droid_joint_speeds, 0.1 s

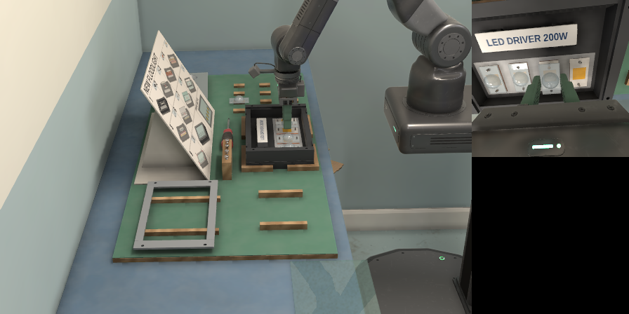R joints -11 44 108 0 28 11, 455 12 67, 0 0 -100, 0 -100 0, 33. Torso joints 526. Base. Camera 556 1758 932, 2 -87 -49, -100 -1 -3

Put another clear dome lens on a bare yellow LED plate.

[0.01, 0.10, 0.00, 0.00, -0.10, -0.01, 0.74, 0.000, 0.000, 0.000, 0.00]
